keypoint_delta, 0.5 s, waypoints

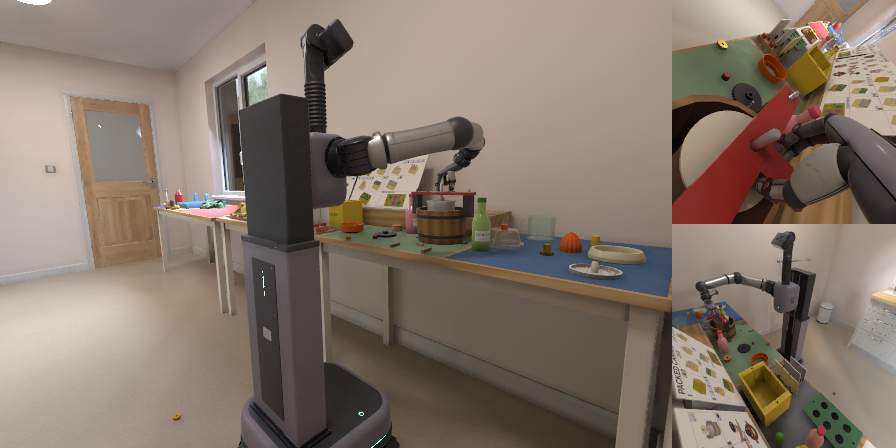R 419 70 1234, -4 100 -1, -66 -2 75, 25, tips 12 19 105, 20 57 106, 5 57 105, -8 36 47. Base. Camera 998, -1 15 99, 100 3 0

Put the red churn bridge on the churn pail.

R499501500512500486489499512t500492500i500510500m500508500r500500504 B500500500
